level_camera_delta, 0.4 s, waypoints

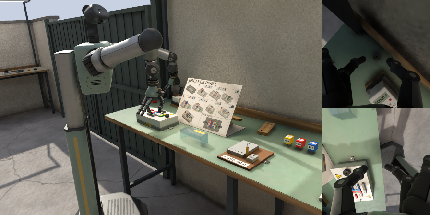R -63 451 1404, 0 100 -1, -80 -1 -60, 41, tips 0 -31 145, 23 102 129, 0 28 147, -23 99 133. L 87 521 2094, 7 92 37, 98 0 -20, 49, tips 0 34 145, 23 -103 129, 0 -32 147, -23 -100 131. Base. Camera 603, -2 29 96, 100 6 0

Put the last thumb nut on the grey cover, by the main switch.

R500500500500500500501t500499500i500500500m500500500r500504496 L501513502500494500501t500500500i500501500m500501500r500498498 B500500500
